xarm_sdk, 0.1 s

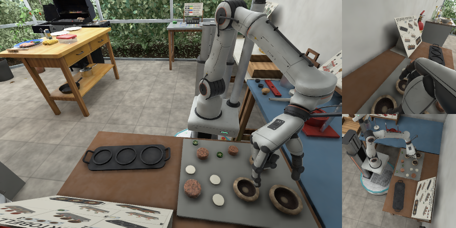R 562 227 110, 41 23 -88, 38 -92 -6, 68, tips 22 6 177, 21 127 178, 9 62 106, -14 57 94, -30 55 85. Camera 890 -6 580, -75 -22 -63, -25 97 -3
arm.set_servo_cartesian([562.3, 227.3, 110.2, -175.8, -27.7, 20.1])
arm.set_gripper_position(421)
arm.move_thumb(21.7, 5.8, 176.6)
arm.move_index(21.3, 127.3, 178.2)
arm.move_middle(8.5, 61.9, 105.7)
arm.move_ring(-14.1, 57.2, 94.1)
arm.move_little(-30.1, 55.3, 84.8)

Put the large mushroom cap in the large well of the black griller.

arm.set_servo_cartesian([566.4, 257.9, 88.2, -178.7, -28.1, 22.5])
arm.set_gripper_position(420)
arm.move_thumb(21.7, 5.7, 176.5)
arm.move_index(21.4, 127.5, 178.2)
arm.move_middle(8.6, 61.9, 105.8)
arm.move_ring(-14.2, 57.4, 94.1)
arm.move_little(-30.4, 55.3, 84.6)
